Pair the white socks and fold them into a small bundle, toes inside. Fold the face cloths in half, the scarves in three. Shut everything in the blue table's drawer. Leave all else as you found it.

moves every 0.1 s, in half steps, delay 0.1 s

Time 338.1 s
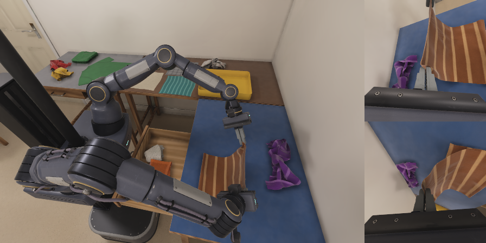C546 R550658312551567554415548521002e456575294 L561656362525571434415548520001e479587431

R506508497 L506508499
hold
hold
hold
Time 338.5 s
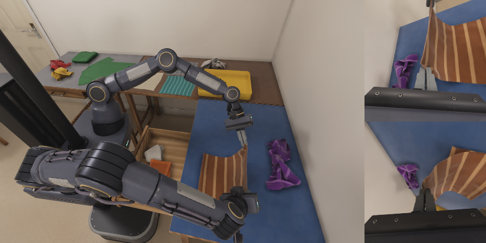C546 R551659312551567554415548521002e457576294 L562657362525571434415548520001e480588430

hold
hold
R494500503 L494500501
R490502503 L488502502
R484504504 L482504505
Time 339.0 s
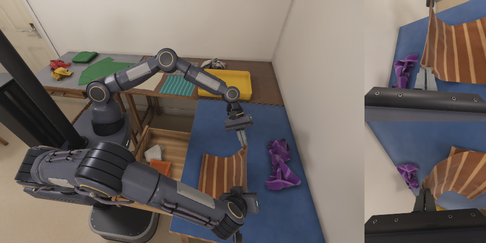C546 R551660312551567554415548521002e457576294 L561658362525571434415548520001e479588431

R480508505500498498500 L480506505502500498500
R475512508 L477510505
R471514508500500498500 L473514506499500496500e494488511
R471514506497502496500 L471516506499500496500e492488515
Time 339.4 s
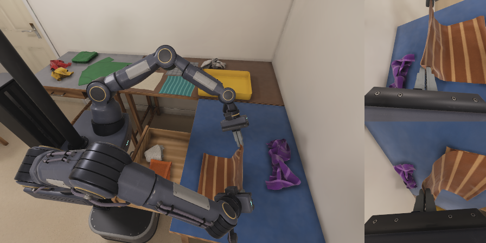C546 R546662313552566554415549520002e455574292 L557660363526571434416550520001e478585434

R471514506 L469516507501500496500
R473516506497500496500 L471516506501500496500
R473518506497500496500 L473516508501500496500
R473516506497502496500 L473516506501498496500
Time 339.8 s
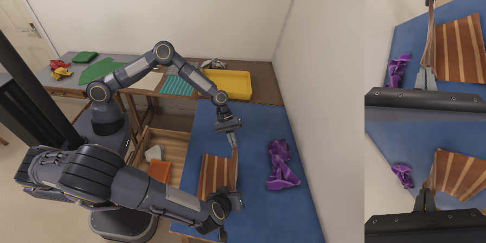C546 R541666315554566552417552519002e453572289 L551664365528571435417552520001e476583438

R471516506497502496500 L473516506501498496500
R471518506 L473518506
R473520506498500498500 L473518508499500496500
R475520506496502499500e497504490 L475518506501498496500
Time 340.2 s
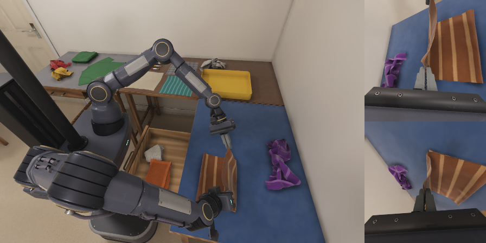C546 R535670316556566551418554519002e451572285 L546668366531570436418554520001e475583442

R475520506495502497500e496504488 L473520506501498496500
R475520506e495508482 L475522506502498498500
R475520506498502498500e495512479 L475522508502498498500
R475522506496502499500 L477522505501498496500
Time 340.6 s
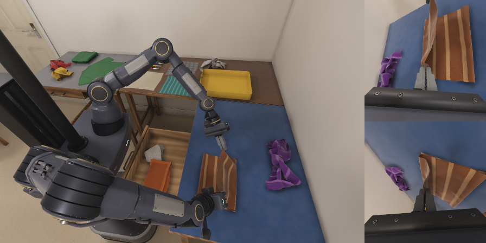C546 R531674317558566548419556519002e449573281 L541673367534570437419556519001e474583444

R475522506496502499500 L475522506
R477522505498502498500 L474522504502500498500
R477522505498502498500 L477522505504498497500
R475524506496502499500 L477522505504498497500
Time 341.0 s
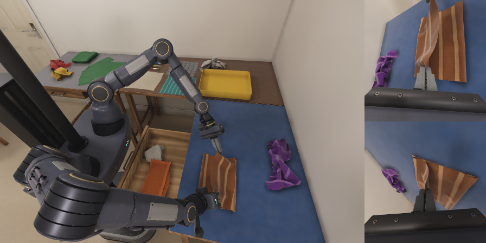C546 R526679318559567546420558519002e447577275 L536678368536570438420557519001e474585447

R475524506496502501500 L475524506504498497500
R475524506496502501500 L477524505504498499500
R477522507496502501500 L479522507
R479520507496502501500 L480518505502498500500
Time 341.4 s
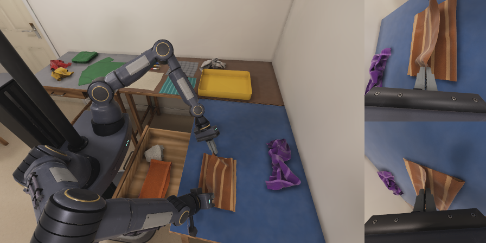C546 R521684319560568543421558519002e447580272 L532683369537571441421558519001e474587448

R483516507 L482516505
R488512502498502500500 L486512502502498500500
R490510501498502500500 L490508501
L494502501
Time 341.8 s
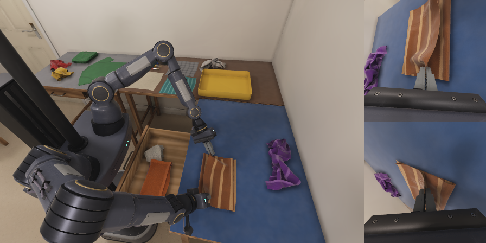C546 R519687320560569541421558519002e450579276 L529686370538572442420558519001e474588448

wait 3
R498498500500500500511 L498498500500500500511
hold
R498498500500500500518 L498498500500500498518
R496496499 L498496500
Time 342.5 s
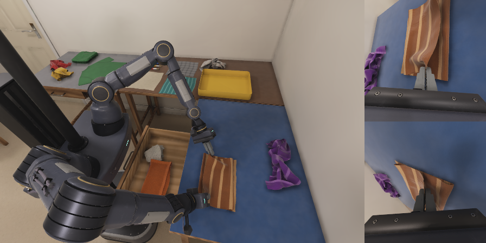C546 R519688320560569541421558519002e450579276 L529686370538572442420558519001e474588449

R496494499500500500514 L496494501500500500519
R494494499 L496494503
R492496499 L495496505
R488498498 L489498508
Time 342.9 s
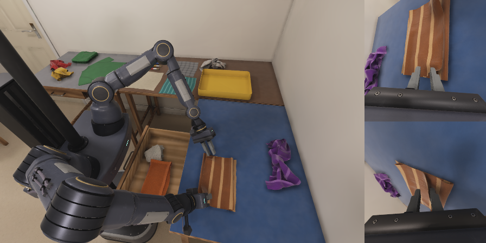C546 R518687320560569541420558519021e449578276 L529685370538572442421558519020e473587449

R484500498 L485498510
R477500497 L482500513
R473500498 L480500515
R471500498 L476500516
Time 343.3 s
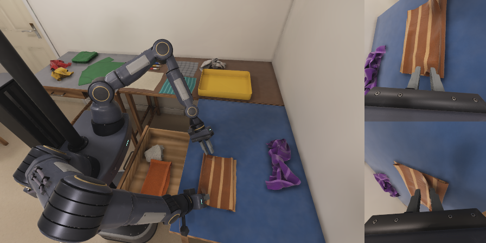C546 R514687319560569541421558519021e448576277 L526685373538572442421558519020e472587452

R471500498 L474500514
R470498500498502500500 L474498514504498499500
R470496500494504501507 L474496514506496499507
R468494505488508504500 L469494511510494499500
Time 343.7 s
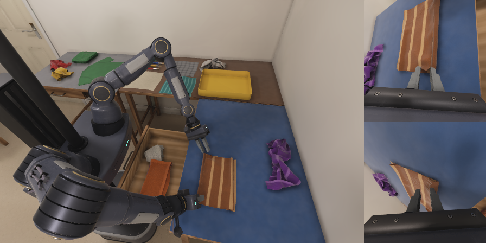C546 R509687319560570540421558519021e448573280 L521685375539573443421558519020e470584454

R469492507483512507515 L467492507514492500514
R471488512479514509500 L468486503520488499500
R472486514477516509521 L469486498522486499513
R474486518477516509500e502458641 L471486494524484497500e491436396
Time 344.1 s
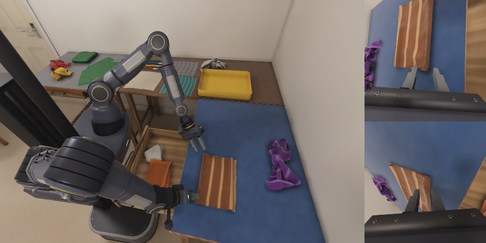C546 R503685320559577525419556519040e450563299 L514683377543578455420556520040e469571440

R479488523475518510505e496466664 L472486490524484497505e488442389
R484492527475518510500e483482690 L474490486524484499500
R488492526475518510503e468500699 L479492481524486499503
R493494523475518510500e457516680 L483496480524486499500
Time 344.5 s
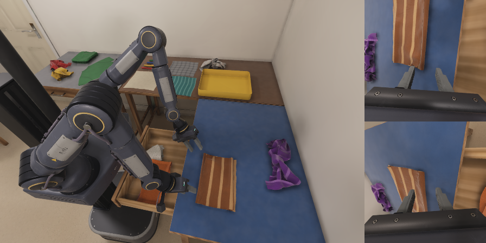C546 R499683325555583504418554519050e447559336 L509681374549583474418554520049e465560416

R499496520477516507500e458524642 L487498482522486497500
R500498512484510504500 L492498487514490498500
hold
hold
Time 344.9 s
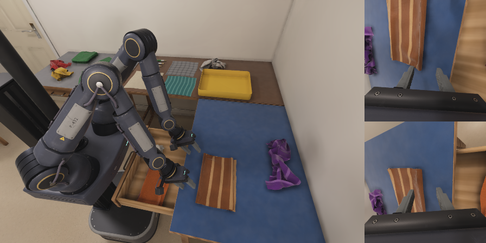C546 R498683328551585488417552520050e441562355 L507681371551585488417553520049e460557399

L498500500
hold
hold
R504500497 L503502495
R509502495500500500496 L511506490500500500496
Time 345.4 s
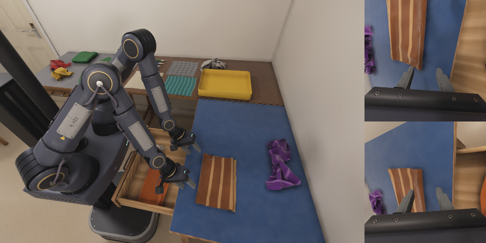C546 R498683328551585488417552520050e441562355 L507681371551585488417553520049e460558399

R517506491e512514500 L518512483
R521510489498500500492 L521516481500500500493
R523516489 L524520482
R521518489e522526499 L524520486
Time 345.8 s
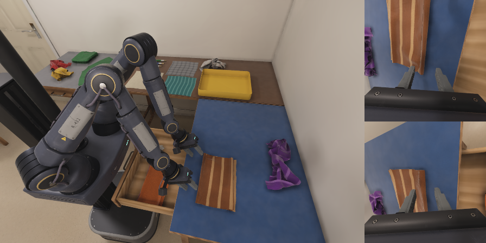C546 R502685327551585488417552519042e444565354 L512684368551585488417552520042e462562394

R519518493e518526501 L523522489
R518518495e516524502 L517520493
R514516498e514522502 L514518496
R512514498e513520504 L510514499500500500497
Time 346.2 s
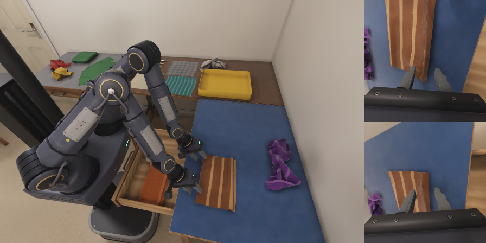C546 R507689325551585487417552519042e447570355 L516689366551585488417552520042e465566392

R508510499e509516505 L506510499
R504508499 L504508499
hold
hold
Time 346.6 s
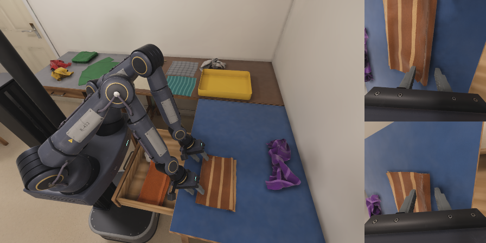C546 R509691325551585487417552519042e448573356 L518691366551585488417552520040e466568392

hold
hold
hold
R506500497502498500500 L506498499
R512500496502498500496 L514498496500498498500
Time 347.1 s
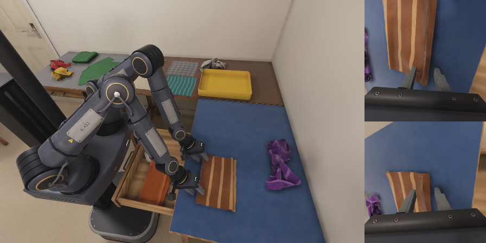C546 R509691325551585488417552519042e449573355 L518691366551585488417552520039e466568392

R517500493 L518498495
R518498495500500498493 L515498494500500500495
R518500495 L516500496
R518500495 L516500496500500500493
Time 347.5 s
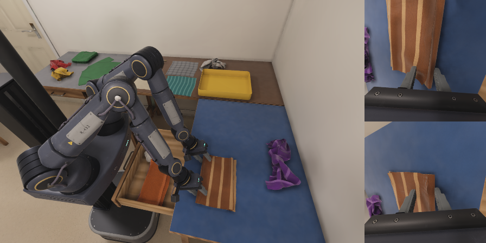C546 R513691324551585489417552519034e451573352 L522691365551585488417552519039e465569389

R516502496 L516500498
R514500496 L516500496
R512502498 L512500496
R510502499 L510500497
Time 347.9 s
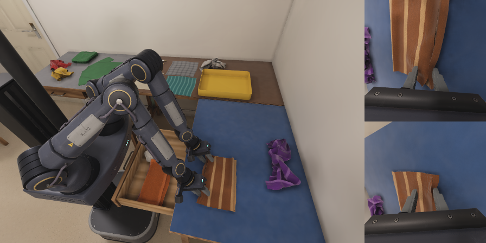C546 R516691323551585489417552519034e452573349 L525691364551585488417552519032e465571386

R506502499500500500497
hold
hold
hold
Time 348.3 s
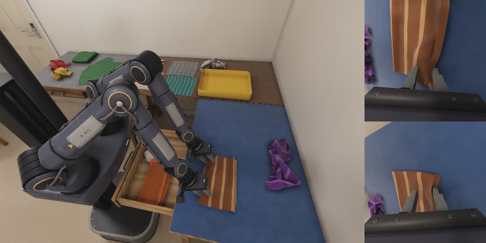C546 R517691323551585488417552519034e453573348 L526692364551585488417552519032e465571385

hold
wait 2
R498496500
R496490501500500500505
R492486501500500502500
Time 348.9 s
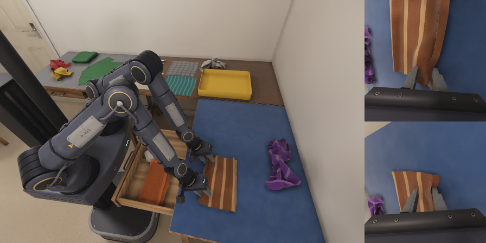C546 R517691323551585488417552519031e452572348 L526692364551585488417552519032e465571385

R488486502501500506509
R482490503503500510500
R480496503503500510500
R478504503501500510500
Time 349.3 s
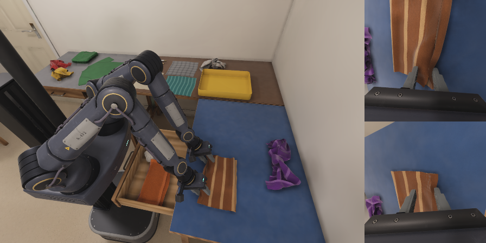C546 R514689324546588490414547520040e452568341 L526692364551585488417552519032e465571386

R480510505501500510500
R486510504501500508500
R492512501501500506500
R496508503503500504500
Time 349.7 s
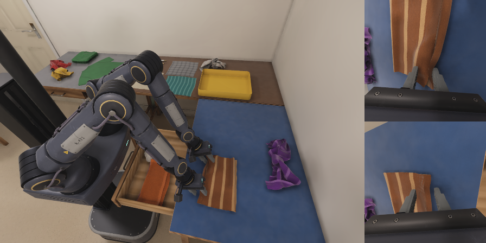C546 R511692324541591491411542520040e453567336 L526692364551585488417552519032e465571386

hold
hold
hold
R498504500502500512497 L499506504502500512500
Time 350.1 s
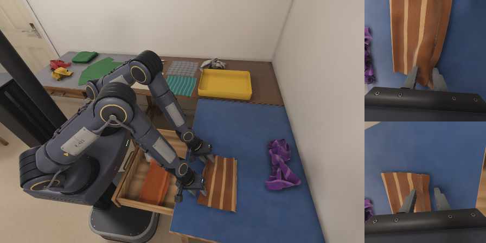C546 R511692324540591491411541521040e454568334 L526692364551585488417552519032e465571386

R500508500503500524500 L500508502503500524500
R506508497506500527500 L502506500506500527500e444546377
R510506497506502527500 L502506498508500527500
R508506499506502525500 L502506498508500527500
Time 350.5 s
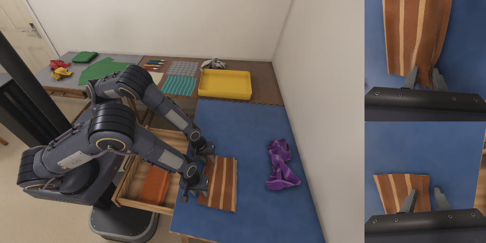C546 R512693324523597494405523522037e458571311 L526693364535593491409536521032e456578365

R504506501505500523500 L500506502508500527497
R502502500504500516500 L498506502506500527509
L496506503506500525500
L498502502504500516490
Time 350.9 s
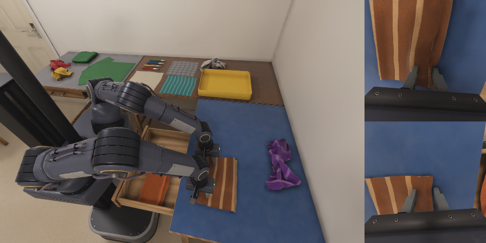C546 R513694324510599497403511523037e460577304 L527694364515599496404516522031e457586362

R498498502 L498500502
hold
R498498500500500500497 L498500502500500500506
hold
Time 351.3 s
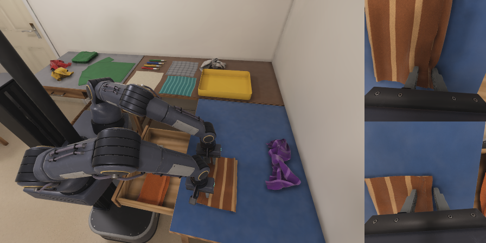C546 R513694324511599497403511523037e460576304 L526694364513599497403513522022e457587362

hold
L498498500
hold
hold
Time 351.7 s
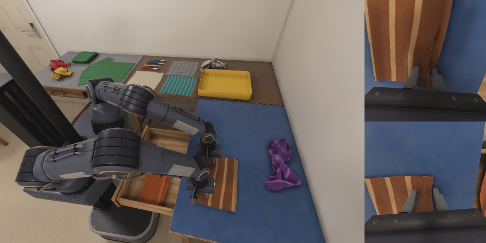C546 R513694324511599497403511523034e460576304 L527694364513599497403513522027e457587362

R498498502500500498493 L498498500500500500496
L498498500500500498500
R498498500500500498495 L496498503499500496490
R498500500499500496500 L496498503497500494500
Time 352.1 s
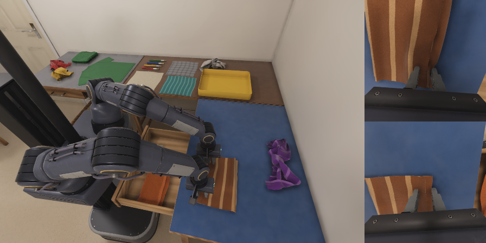C546 R513694324512599497403512523022e460576304 L526694364514599497403514522017e457587362

R498498500499500494495 L496498501497500494497
R498498502499498494500 L496498503499500494500
R498498502497500492491 L494498501499500492493
R498498502497500492491 L496498501499500490493
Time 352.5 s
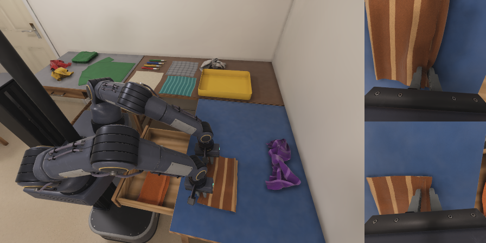C546 R513694324516599496404517522007e459575306 L526694364518598496404519522007e456584362

R498498500497500490495 L496500501497500490500
R500500500496500486500 L496500501497500490495
R496502501496500484500 L496500503496500488500e496492501
R496500501498500486500 L496500503499500490500
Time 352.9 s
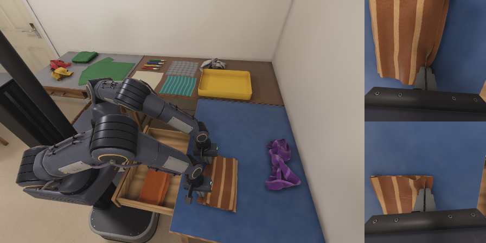C546 R513694324525597494406526522002e458571312 L525694364526596494406527521002e455582362

R498500500499500490500 L496500503499500492500
hold
L498500502500500498500
hold
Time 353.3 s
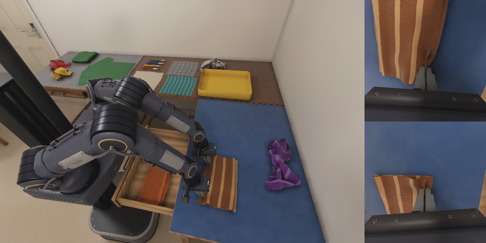C546 R513694324529595493407530522002e458570316 L525694364530595493407530521002e455580363

R498500500500500498500
hold
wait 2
R498498500500500500510
R498494500500500500516
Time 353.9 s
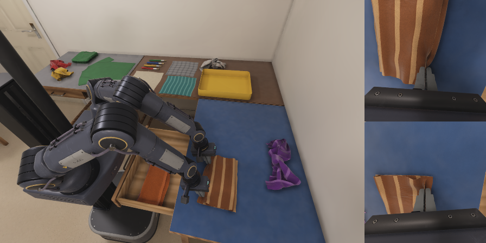C546 R513694324530595493407531522002e457570317 L525694364530595493407530521002e455580363

R498490500
R498486502500500498518 L498498502
R494484503497500490500 L498496500
R492482503496500484500 L498494500
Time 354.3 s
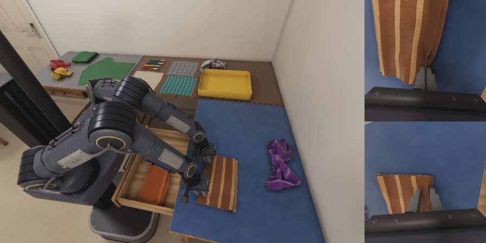C546 R513692324533594492408533522020e456568319 L525694364529595493407530521002e455580363

R492486503496500486500 Le511490517
Le521482533
Le524482539
Le521486535
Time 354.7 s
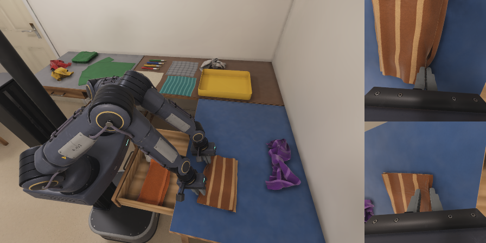C546 R512690324538592491410539521020e454566328 L525694364529595493407530521002e457577368

Le519488534
Le519492532
R494498503500498498507 L498496502499500496500e514490530
R484496504500498488500 L498490500499502490500e508484525
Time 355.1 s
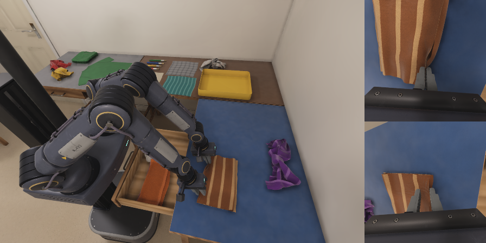C546 R512690324538592491410539520020e454566329 L525693364530595493407531521002e461574375

R480490505501498480500 L498484500498502486500e501482518
R487486506500498484500 L498488502499500490500e505488518
R496492501 Le509496521
hold
